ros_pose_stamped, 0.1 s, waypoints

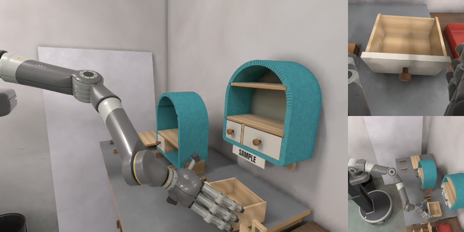R 701 -528 69, 83 -18 -53, -21 -98 0, 152, tips 0 -100 171, 30 96 175, 0 97 174, -30 96 174. Base. Camera 287 -927 466, 53 82 -22, 84 -54 1
pose: {position: {x: 0.7011, y: -0.5284, z: 0.0690}, orientation: {x: 0.868, y: -0.094, z: 0.484, w: 0.052}}
gripper: {position: 0.1523}
thumb: {thumb_x: 0.0000, thumb_y: -0.1004, thumb_z: 0.1711}
index: {index_x: 0.0303, index_y: 0.0961, index_z: 0.1745}
middle: {middle_x: 0.0000, middle_y: 0.0973, middle_z: 0.1739}
ring: {ring_x: -0.0303, ring_y: 0.0957, ring_z: 0.1744}
base: {forward: 0.0000, left: 0.0000, turn_left: 0.000}

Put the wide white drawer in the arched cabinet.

pose: {position: {x: 0.7134, y: -0.5312, z: 0.0508}, orientation: {x: 0.868, y: -0.104, z: 0.482, w: 0.056}}
thumb: {thumb_x: 0.0000, thumb_y: -0.0995, thumb_z: 0.1717}
index: {index_x: 0.0303, index_y: 0.0974, index_z: 0.1751}
middle: {middle_x: 0.0000, middle_y: 0.0969, middle_z: 0.1738}
ring: {ring_x: -0.0303, ring_y: 0.0983, ring_z: 0.1740}
